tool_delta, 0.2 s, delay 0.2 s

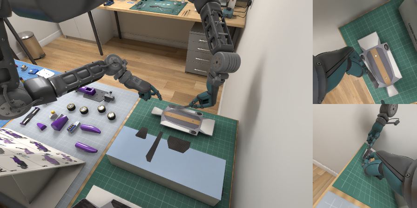R -56 571 549, 18 98 -7, 92 -19 -34, 0, tips 33 78 95, 29 110 121, 6 40 64, -10 38 58. L 145 544 488, -76 64 12, -61 -77 19, 0, tips 15 -43 124, 16 -53 125, 7 -45 63, -11 -43 56. Base. Camera 1470, -2 74 67, 100 2 0

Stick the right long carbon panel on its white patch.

R500500500t500500500i500500500m500500500r500500500 L500486506506501502500t502489496i502508496m500500500r500500500 B500500500
